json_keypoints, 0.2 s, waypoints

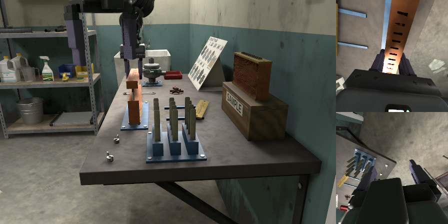R 463 2 315, 0 0 -100, 0 -100 0, 94. L 40 365 164, 0 0 -100, -64 -77 0, 39. Base. Camera 903 -254 374, -69 64 -33, 68 73 -2
{"right": {"points": [463.2, 1.6, 434.6, 463.2, 58.6, 314.6, 463.2, -55.4, 314.6]}, "left": {"points": [40.4, 364.9, 283.7, 21.3, 342.4, 163.7, 59.1, 387.9, 163.8]}, "base": [0.0, 0.0, 0.000]}

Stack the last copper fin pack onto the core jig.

{"right": {"points": [463.1, 1.5, 434.3, 463.1, 58.5, 314.3, 463.1, -55.5, 314.3]}, "left": {"points": [34.2, 364.5, 276.2, 21.5, 345.7, 155.8, 53.0, 383.6, 156.6]}, "base": [0.0, -0.1, 0.000]}
